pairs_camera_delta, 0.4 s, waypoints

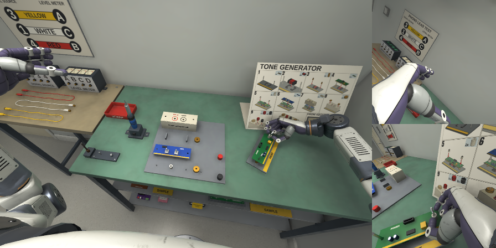R 361 54 682, -71 63 32, -36 -71 61, 9, tips 17 30 105, 18 63 107, 7 44 71, -10 41 63, -21 40 57. L -335 -156 393, 67 -29 68, 69 59 -42, 96, tips 15 12 123, 21 -106 124, 4 -106 125, -13 -107 122, -28 -104 102. Base. Camera 1446, 0 -65 -76

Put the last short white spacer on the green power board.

R: position x=+0 y=-27 z=-32 grip=+2 thumb thumb_x=+0 thumb_y=-1 thumb_z=+1 index index_x=-1 index_y=+3 index_z=+1 middle middle_x=+0 middle_y=+0 middle_z=+4 ring ring_x=+0 ring_y=+0 ring_z=+3 little little_x=+0 little_y=-1 little_z=+3 | L: position x=+0 y=+0 z=+0 | base forward=+0 left=+0 turn_left=+0.0
